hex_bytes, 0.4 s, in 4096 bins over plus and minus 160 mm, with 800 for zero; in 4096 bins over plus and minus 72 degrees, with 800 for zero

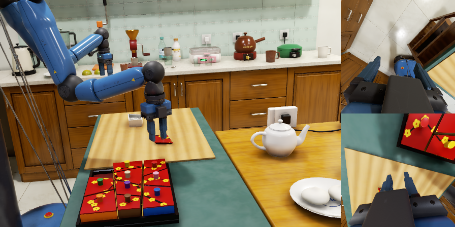R -66 433 1103, 0 100 -1, -85 0 -53, 34. L -385 364 1918, 0 100 0, 57 0 -82, 94. Base. Camera 531, -2 31 95, 100 5 0

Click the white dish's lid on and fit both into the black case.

3784D688A8077F97A8A4A800800800800800800000800800800
